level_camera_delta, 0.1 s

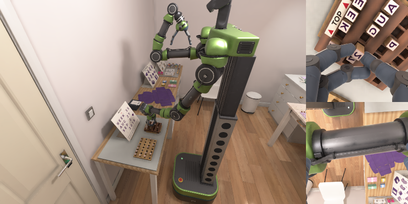R 208 244 1183, 0 100 0, -98 0 22, 126, tips 0 -75 146, 12 74 147, -12 74 147. L -53 967 1038, -8 100 3, 96 7 26, 0, tips 0 13 145, 12 -11 145, -12 10 129. Base. Camera 1831, -2 56 83, 100 3 0

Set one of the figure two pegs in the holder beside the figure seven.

R500500500500500500500 L500508500500500500500t500491497i500506498m500502499 B500500500
